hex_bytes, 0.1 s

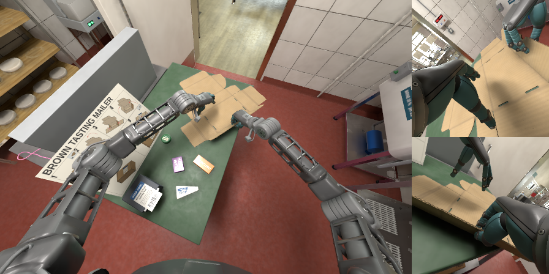R 155 661 378, -17 96 20, -50 -26 82, 0, tips 15 36 123, 21 49 124, 4 51 125, -12 52 121. L -1 619 449, 1 98 22, -74 16 -65, 96, tips 15 12 123, 21 -105 125, 4 -106 126, -13 -107 122. Base. Head 5 66. Camera 1567, 0 91 41, 100 0 0

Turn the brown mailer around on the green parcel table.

8BC7DB7FF7F47BD8DEFFF8008008008008008008008008008008008007F08217EF8477DF8DC000800800800800800800800800800800800800800800800800800
